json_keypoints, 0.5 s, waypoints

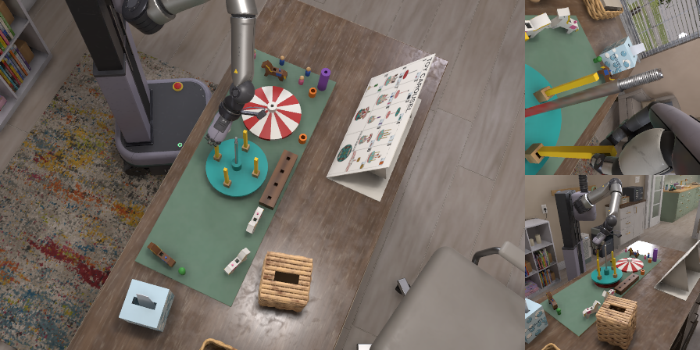R 241 -468 199, -24 13 -96, -53 -84 2, 2, tips 14 27 104, 14 46 105, 5 37 57, -8 35 50. Base. Camera 271 -1137 1671, 6 35 -93, 100 -8 4
{"arm": {"points": [269.8, -483.0, 314.5, 246.8, -458.4, 198.8, 235.1, -476.8, 199.2], "thumb": [13.5, 27.0, 104.0], "index": [13.6, 45.9, 105.4], "middle": [5.5, 36.8, 56.5], "ring": [-8.2, 34.9, 49.6]}, "base": [0.0, 0.0, 0.000]}

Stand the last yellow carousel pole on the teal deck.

{"arm": {"points": [269.3, -482.8, 300.7, 245.9, -458.9, 185.0, 235.1, -476.0, 185.5], "thumb": [14.1, 31.4, 102.9], "index": [14.8, 41.1, 104.2], "middle": [5.5, 36.8, 56.6], "ring": [-8.2, 35.7, 49.7]}}
